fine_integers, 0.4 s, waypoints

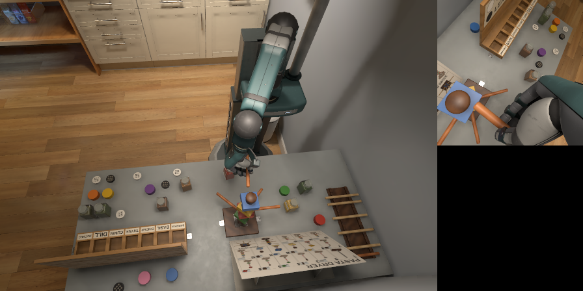R 530 -186 383, 15 57 -81, -12 -80 -59, 7, tips 15 36 124, 21 57 125, 5 58 125. Base. Camera 849 -337 1115, -51 8 -86, 10 99 3
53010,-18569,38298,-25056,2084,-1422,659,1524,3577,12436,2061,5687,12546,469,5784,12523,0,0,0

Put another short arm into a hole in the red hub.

54058,-23022,33899,-24000,7663,-3478,0,1756,5473,11736,1990,4585,12158,485,5105,12229,-9,0,2
